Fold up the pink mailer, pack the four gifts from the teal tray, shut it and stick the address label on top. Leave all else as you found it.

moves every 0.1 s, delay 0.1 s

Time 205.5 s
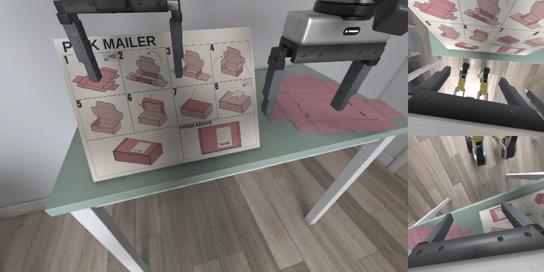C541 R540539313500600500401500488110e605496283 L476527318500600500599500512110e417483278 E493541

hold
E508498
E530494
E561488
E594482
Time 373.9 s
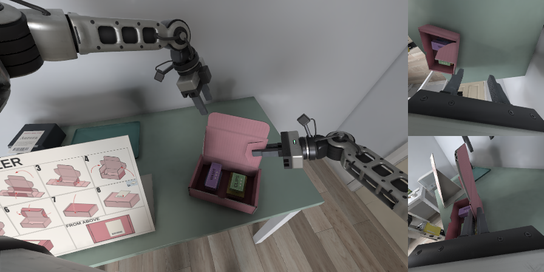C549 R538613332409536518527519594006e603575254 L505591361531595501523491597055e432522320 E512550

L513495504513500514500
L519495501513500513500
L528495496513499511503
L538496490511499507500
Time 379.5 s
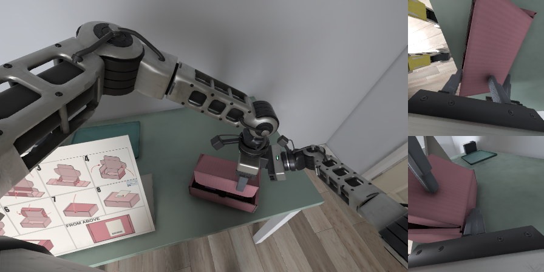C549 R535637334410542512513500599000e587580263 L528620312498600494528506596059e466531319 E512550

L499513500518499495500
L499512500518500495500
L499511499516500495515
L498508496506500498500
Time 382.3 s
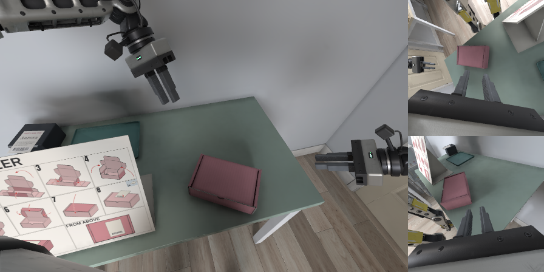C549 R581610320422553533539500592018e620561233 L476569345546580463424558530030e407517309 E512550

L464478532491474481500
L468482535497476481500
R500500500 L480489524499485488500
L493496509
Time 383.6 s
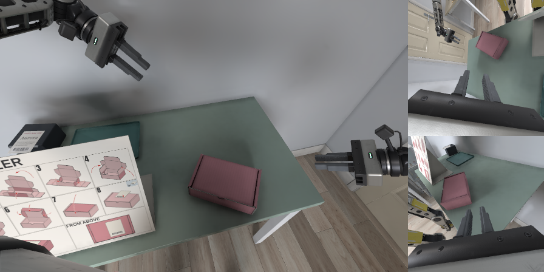C549 R581610321422553533539500592018e620562233 L463561358574563476436577501030e398521303 E512550

B499500497
B496500488
B493500475
R501500499 L502500499 B489500461
B486501449
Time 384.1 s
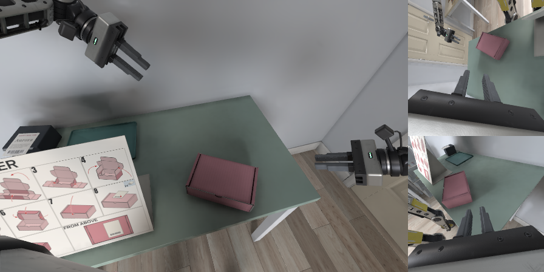C549 R581610321422553533539500592018e620562230 L463561358574562476436577501030e400521304 E512550

R501500499 B483501440
L500500500 B481501433
B480501428
L501500500 B480502424
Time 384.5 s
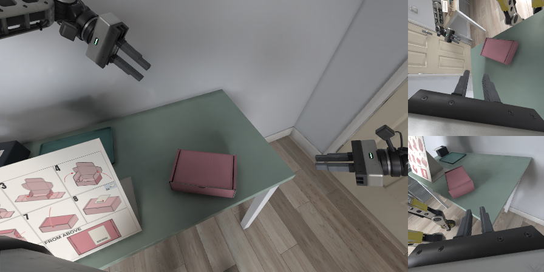C549 R581611320422553533539500592018e620561228 L463562358574563476436577501030e401521305 E512550

R500500500 B479502424
B480501426
B481501431
R500500500 B483501438
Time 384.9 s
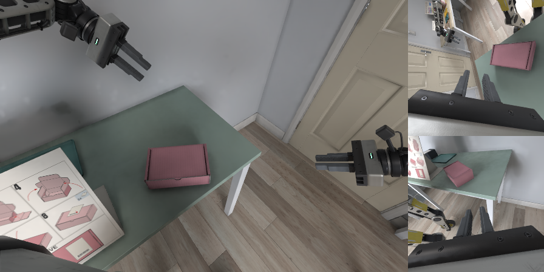C549 R581610320422553533539500592018e620561229 L464562358574563476436577501030e400521305 E512550

B485501447
B488501457
R499500501 L499500500 B492500470
B496500483
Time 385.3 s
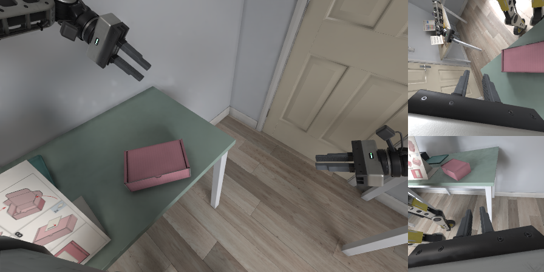C549 R581610320422553533539500592018e620561232 L464562358574563476436577501030e399521304 E512550

L498500501 B496500497
R499500501 B489500509
B477500520
B464499529
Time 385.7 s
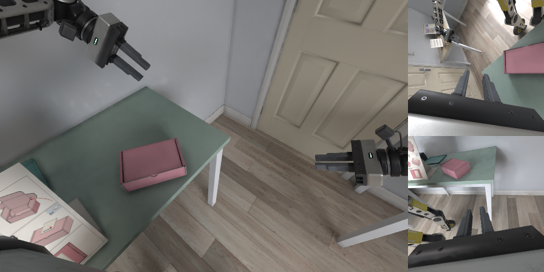C550 R581611320422553533539500592018e619561232 L463562358574563476436576501030e397521300 E512550

R499499499 L498499497501499500500 B452498537
B444498544
B439498548
B437497550
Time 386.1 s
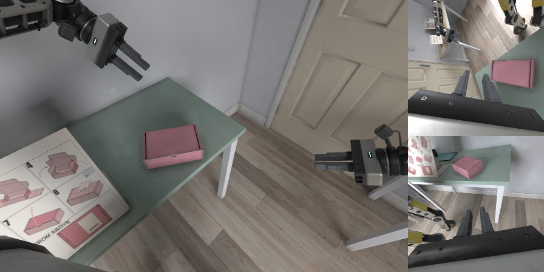C549 R581610321422553533538500592018e619562232 L463562357574563477436576501030e395521297 E512550

R500500500 B437497550
B441497547
B448498541
B458498534
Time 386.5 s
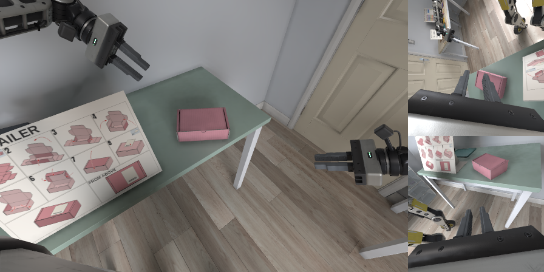C549 R581610321422553533539500592018e619562233 L463561358574563477436577501030e396521299 E512550

B469499526
B481500516
R501501500 L502501502 B495500507
B509500507
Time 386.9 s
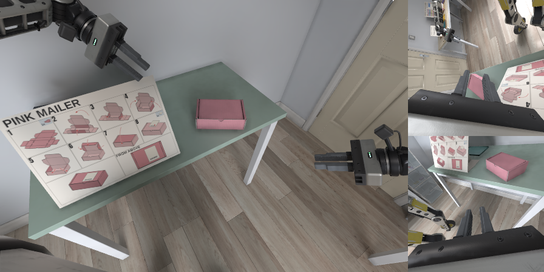C549 R581610321422553533539500592018e620562234 L463561358574563477436577501030e398521303 E512550

B523500517
B535501529
R499500502 L498501501 B545502539
B554503546
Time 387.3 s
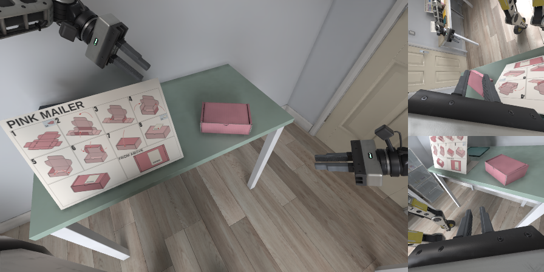C549 R581610321422553533539500592018e620562238 L463561358574563477436576501030e397521304 E512550

L499500501 B560503551
B563503554
B562503553
R499500500 B558503550
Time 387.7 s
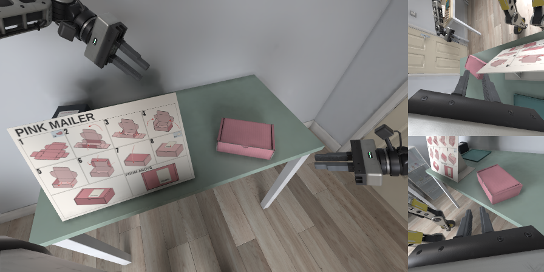C549 R581610321422553533539500592018e620562239 L463561358574563477436576501030e397521304 E512550

B552502545
B543501537
B532501527
R501499498 B519501516
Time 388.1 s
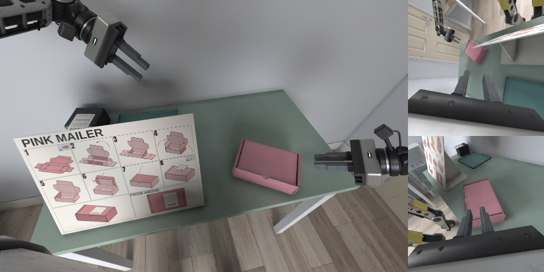C550 R580611321422553532538500592018e620562235 L463562357574563477436577501030e397521303 E512550

L501499498
R501499498
hold
hold
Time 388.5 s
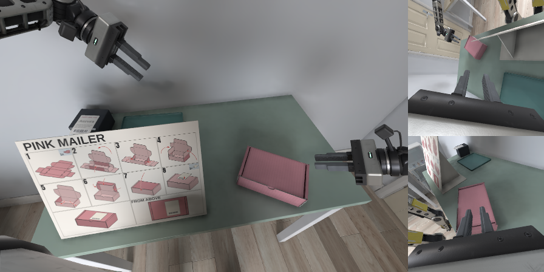C549 R581610321422553533538500592018e620562233 L463561358574563477436577501030e398521303 E512550

hold
hold
hold
R500504500 L477515501499493499500
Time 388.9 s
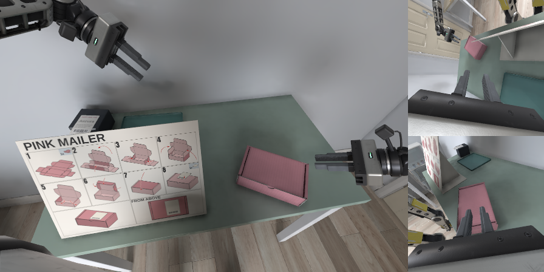C549 R581610321422553533539500592018e620562233 L463561358574563477436576501030e398521303 E512550

R501508501 L454530503497485497500
R500510501 L442537501496481497500
R500510502 L444537500497480497500
R501510501 L447538498497480498500
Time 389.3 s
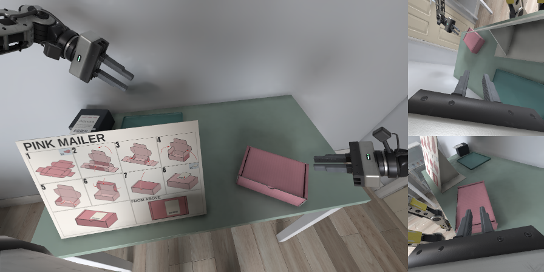C549 R581614321422553533539500592018e619564234 L445574358580559491440578484030e388527292 E512550

R501510501 L446540497498479498500
R500510501 L446540496498477499500
R501510501 L445540495498474500500
L446539496499472500500
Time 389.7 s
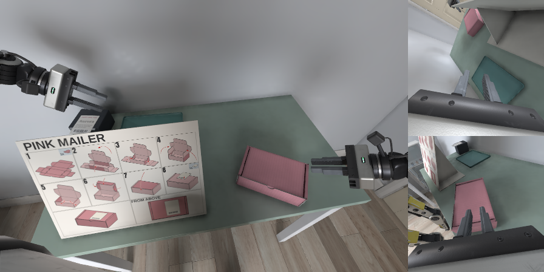C549 R581618321422553533539500592018e617566236 L421591357580557516451579463030e380531280 E512550

R500502500 L446539498499470500500
L447537500499467501500
L449536501498465501500
L454533501496464501500
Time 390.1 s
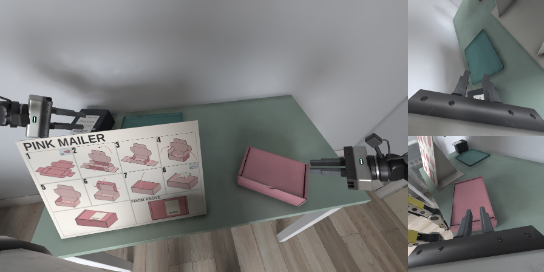C549 R582619322422553533539500592018e617566236 L398607357565558549473578443030e377533272 E512550

L460529500495466501500
L476518499497479501500
L492507499
L500501500500499500500
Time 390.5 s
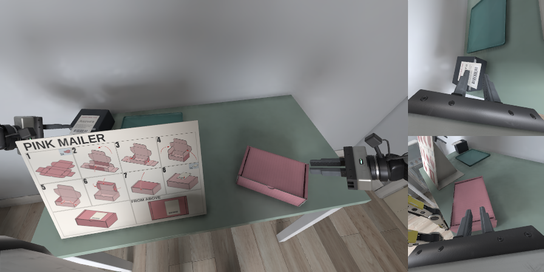C549 R581619322422553533539500592018e617566236 L384617356541562567496575433030e376533270 E512550

hold
hold
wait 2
L501499501
hold
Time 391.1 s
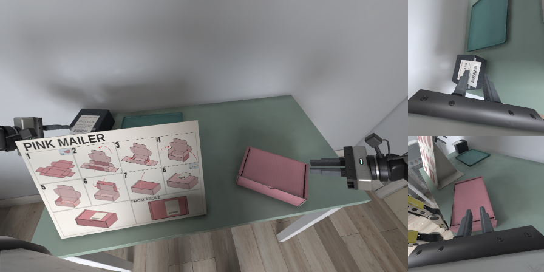C549 R581619322422553533539500592018e617566236 L384617356541562567496575433030e376533270 E512550

hold
hold
L499513504503500500500
L499524509506501500500e510518522
L500523513506501500500e512520523
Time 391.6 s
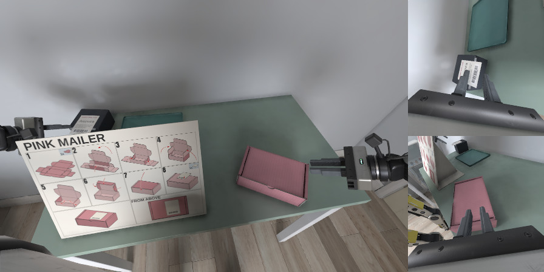C549 R581619322422553533539500592018e617566236 L384621358541560569496576436030e378537275 E512550

L500512517505500500500e511516519
L501507517503500500500
L501504519502500500500
L501502512
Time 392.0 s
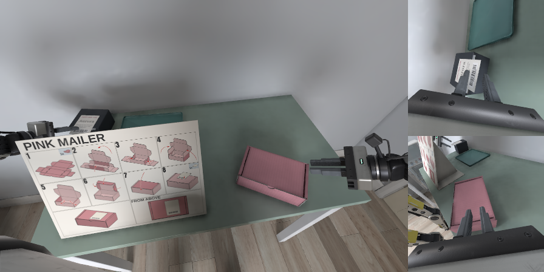C549 R582619322422553533539500592018e617566236 L385626365542555572496581441030e383543282 E512550

L501501504
hold
L500500500501500500500
L500500500501500500470
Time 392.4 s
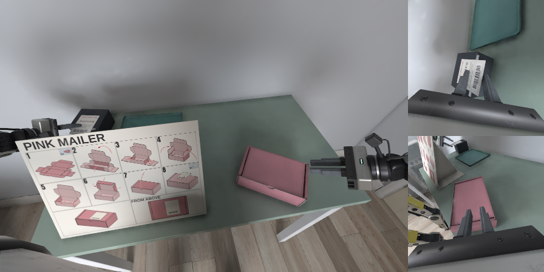C549 R582619322422553533539500592018e617566236 L385626367542555572496581441030e383544283 E512550

L500500500
hold
hold
hold
